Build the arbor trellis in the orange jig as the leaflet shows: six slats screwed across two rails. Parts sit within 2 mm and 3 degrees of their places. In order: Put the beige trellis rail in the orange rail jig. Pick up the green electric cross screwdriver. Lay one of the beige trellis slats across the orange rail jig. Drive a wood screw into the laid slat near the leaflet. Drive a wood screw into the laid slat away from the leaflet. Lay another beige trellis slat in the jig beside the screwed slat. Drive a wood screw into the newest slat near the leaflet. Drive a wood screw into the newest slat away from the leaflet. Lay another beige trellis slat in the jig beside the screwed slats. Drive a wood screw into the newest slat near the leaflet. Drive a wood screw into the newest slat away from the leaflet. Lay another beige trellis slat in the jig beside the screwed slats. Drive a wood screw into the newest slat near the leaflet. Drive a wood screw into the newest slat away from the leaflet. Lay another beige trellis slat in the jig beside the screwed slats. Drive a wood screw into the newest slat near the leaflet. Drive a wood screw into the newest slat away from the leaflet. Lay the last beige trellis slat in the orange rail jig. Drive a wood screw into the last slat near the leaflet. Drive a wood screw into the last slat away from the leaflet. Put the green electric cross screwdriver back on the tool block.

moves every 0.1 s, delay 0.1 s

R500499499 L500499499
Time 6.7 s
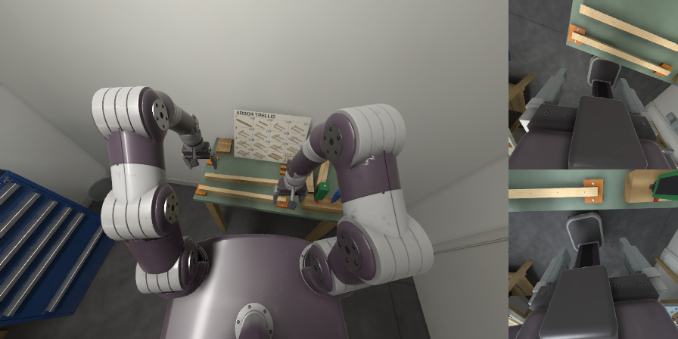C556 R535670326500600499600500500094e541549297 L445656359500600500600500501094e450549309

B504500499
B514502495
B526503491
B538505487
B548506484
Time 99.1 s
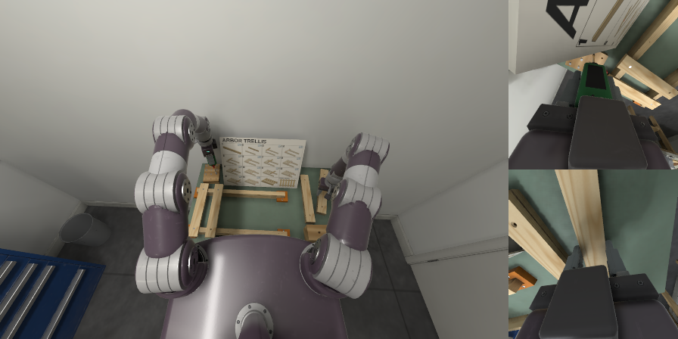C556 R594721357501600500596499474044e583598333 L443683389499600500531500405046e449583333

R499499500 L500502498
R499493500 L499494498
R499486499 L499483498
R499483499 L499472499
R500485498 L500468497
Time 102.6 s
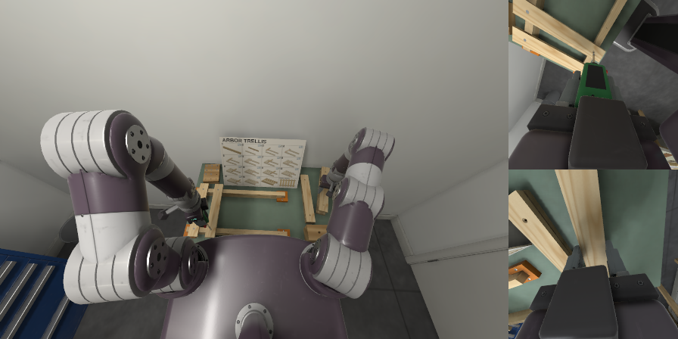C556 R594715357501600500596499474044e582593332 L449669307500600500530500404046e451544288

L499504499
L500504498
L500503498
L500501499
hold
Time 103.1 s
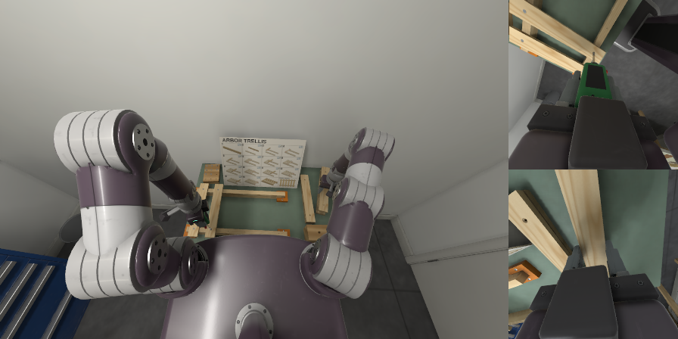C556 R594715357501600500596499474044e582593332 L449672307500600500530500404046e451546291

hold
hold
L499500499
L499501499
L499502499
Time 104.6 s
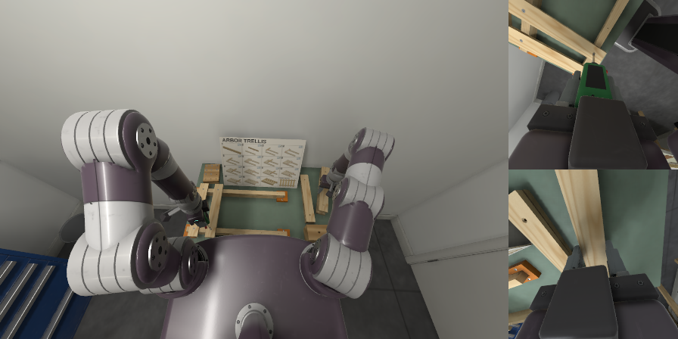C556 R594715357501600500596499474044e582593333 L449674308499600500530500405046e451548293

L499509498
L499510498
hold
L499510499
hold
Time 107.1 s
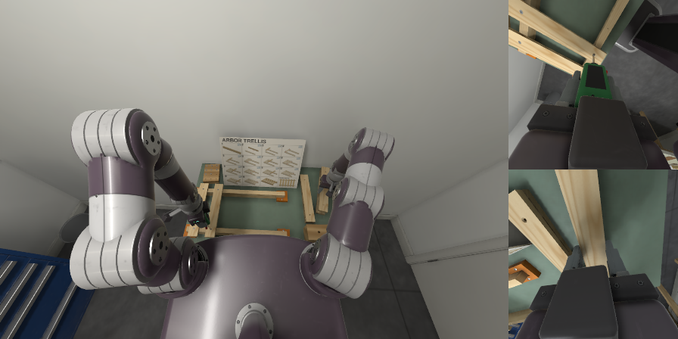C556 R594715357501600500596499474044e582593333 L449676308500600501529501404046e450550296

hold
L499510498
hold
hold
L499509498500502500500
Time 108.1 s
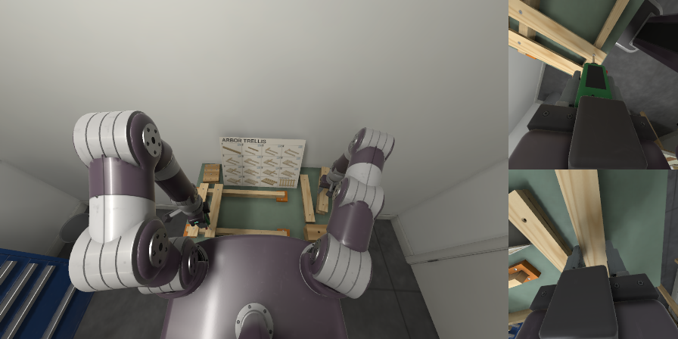C556 R594715357501600500596499474044e581593333 L449677308499600501529501404046e450551296

hold
hold
L499509499
hold
hold
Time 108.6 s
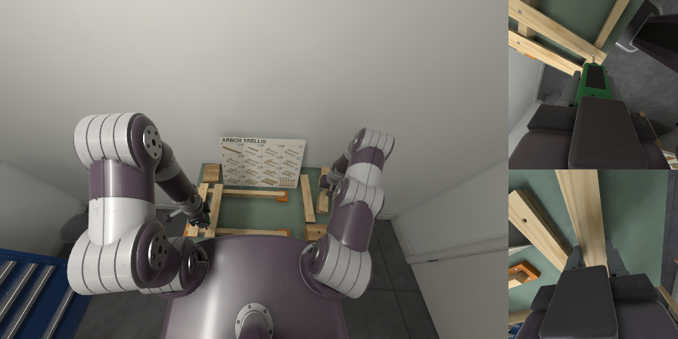C556 R594715357501600500596499474044e582593333 L449677308499600500529500404046e450551295

L498509498
hold
L498510499
hold
hold
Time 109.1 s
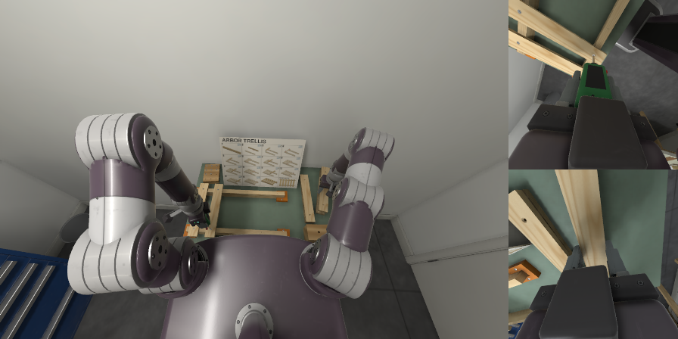C556 R594715357501600500596499474044e581593333 L449677308499600500529501404046e450551296

hold
hold
hold
hold
hold
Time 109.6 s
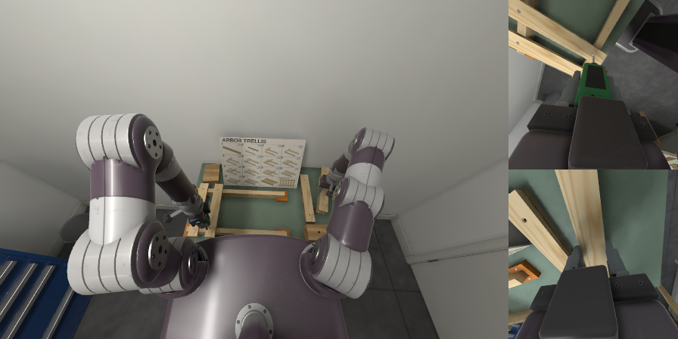C556 R594715357501600500596499474044e582593333 L449678308499600500529501404046e450552296

L499509499
hold
hold
L498510498500503499500
L498499500500500500500
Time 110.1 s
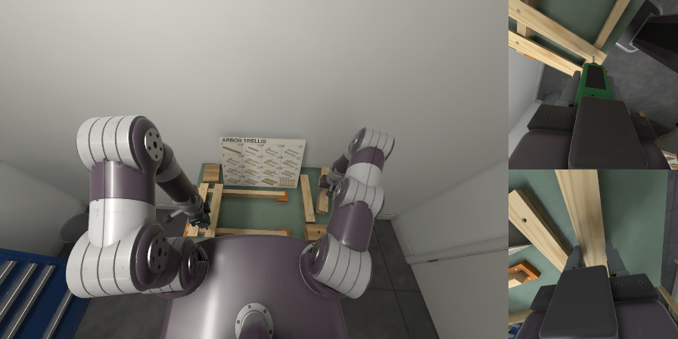C556 R594715357501600500596499474044e582593333 L449678308499600500529501404046e450552296

hold
hold
hold
hold
hold
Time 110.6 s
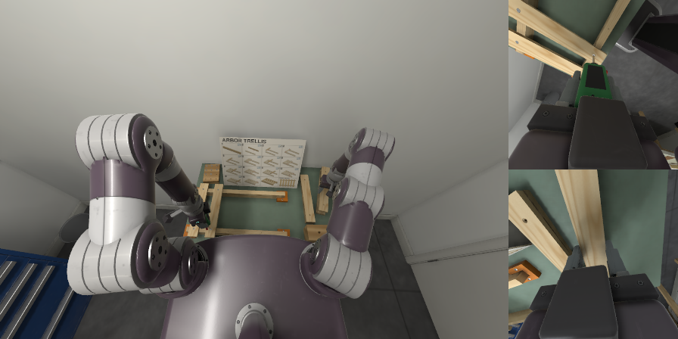C556 R594715357501600500596499474044e582593332 L449678308499600500530500405046e451551295

hold
hold
hold
L499501499
L499504499
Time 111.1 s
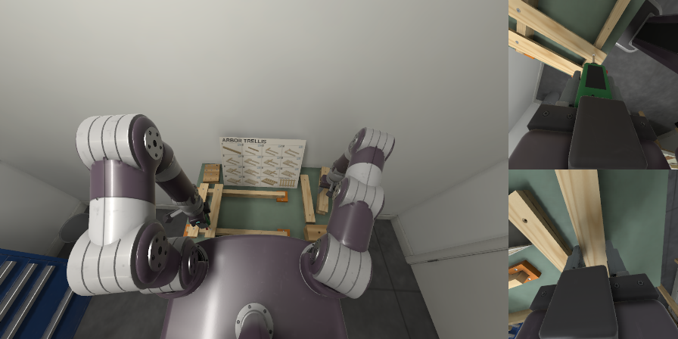C556 R594715357501600500596499474044e582593332 L449678308499600500530500404046e451552295

L499507500
L499508500
L499509500
hold
L498510499501502499500
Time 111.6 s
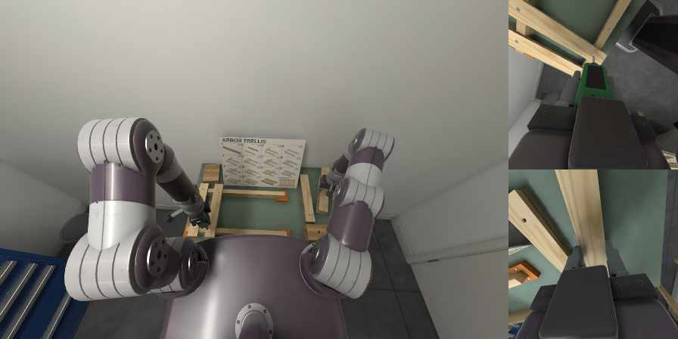C556 R594715357501600500596499474044e582593333 L449678309499600500531500405046e450552295

hold
hold
L498509501499504500500
hold
L498508500
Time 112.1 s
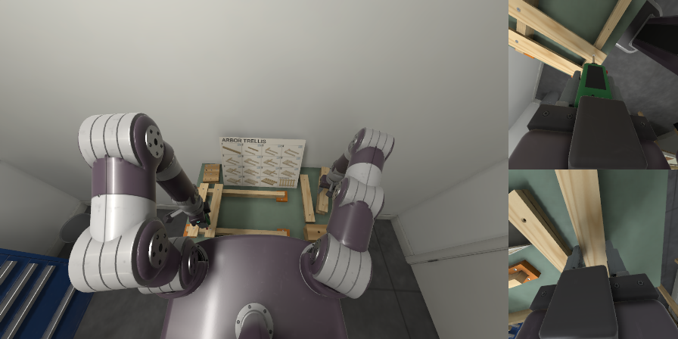C556 R594715357501600500596499474044e581593333 L449678308499600500531500405046e450552297

hold
hold
hold
hold
hold
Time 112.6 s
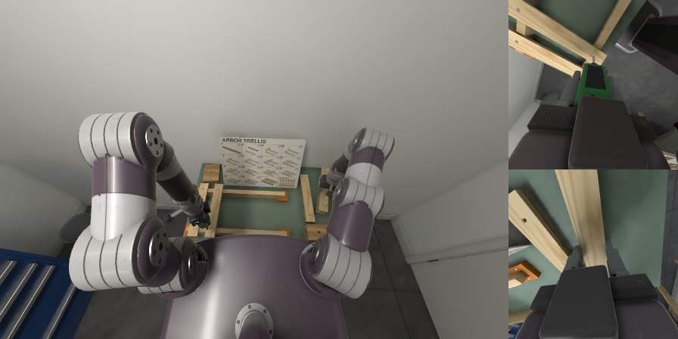C556 R594715357501600500596499474044e582593333 L449678308499600500530500405046e450552297

L498509500
hold
L498508500500504500500
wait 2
L499509500
hold
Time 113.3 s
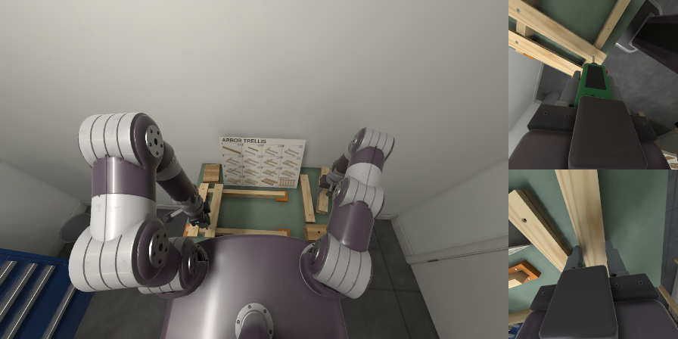C556 R594715357501600500596499474044e582593333 L449678308499600500530500404046e450552297

L498509499
hold
hold
hold
L499509500500504500500
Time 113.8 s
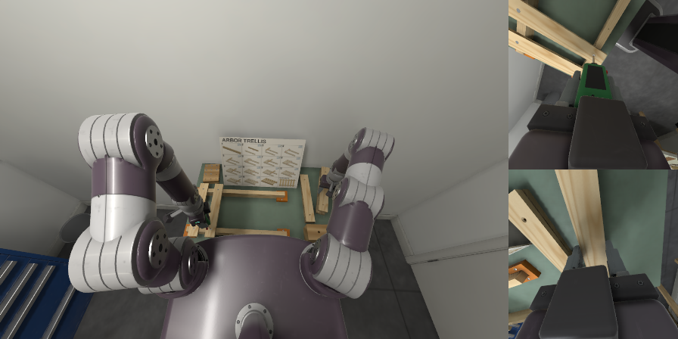C556 R594715357501600500596499474044e582593333 L449678308499600500530500404046e450552297

hold
hold
hold
hold
R493487495 L498498500
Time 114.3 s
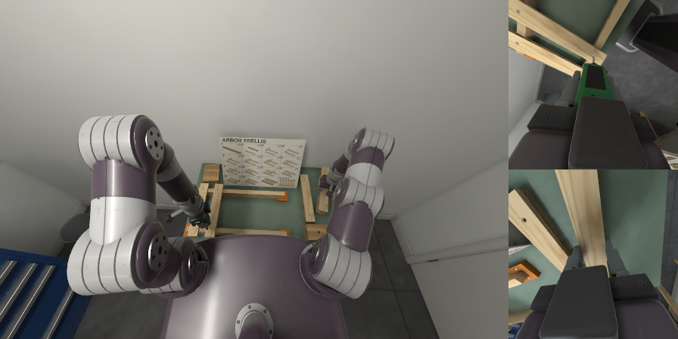C556 R594715357501600500596499474044e582593333 L449678308499600500529500404046e450552296

R486475488500499499500 L498487501
R476473477500497499500e493480497 L498480508500500500500e501483496
R467478469500497500500 L498480515501498500500
R467483470500498501500 L498489521501497500500
R470489476500498501500 L497496527501497500500
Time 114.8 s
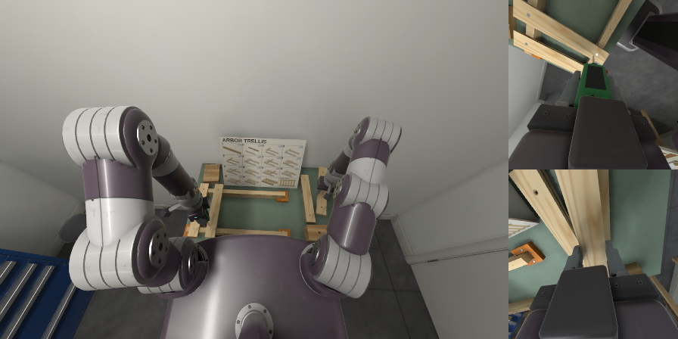C556 R585705348502600501597498476044e577580330 L449672311499600500528500404046e451547294

R472493479 L497499530500498500500
R472495481499499500500 L496500531500498500500
R471496481499498500500 L495501529501497500500
R471497480500498499500 L494500528501497500500
R467497478 L493500531501497500500
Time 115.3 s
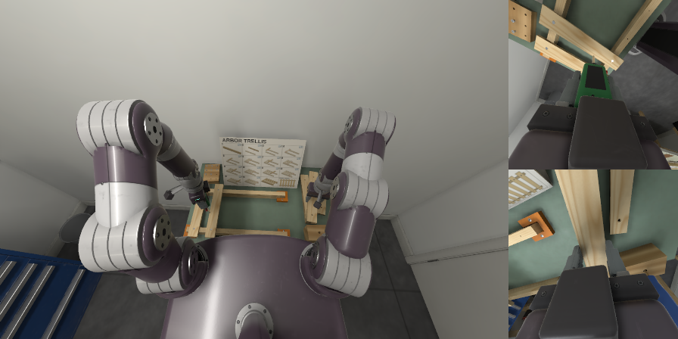C556 R570701338500600500598500479044e568574329 L447672327499600500532500405046e450549300

R459497478500498499500 L491500540501496500500
R451498479500497500500 L490500548500496500500
R447499481500497501500 L489499550501496500500
R446500482500497502500 L489499550501495500500
R445501484500497502500 L490498550501495500500
